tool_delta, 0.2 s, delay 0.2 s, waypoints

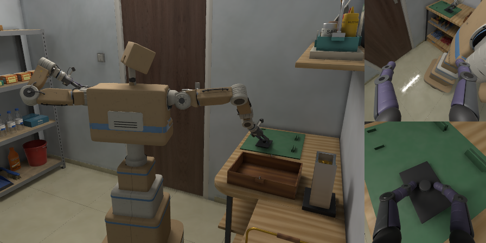R 525 733 1734, 60 71 38, 53 0 -85, 36, tips 0 -27 146, 0 26 146. L -607 398 1766, 77 60 23, 33 -7 -94, 126, tips 0 75 146, 0 -74 147. Base. Camera 1554, 0 33 95, 100 1 0

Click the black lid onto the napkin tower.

R500500500500499500487t500506500i500493500 L500500500500500500500 B500500501
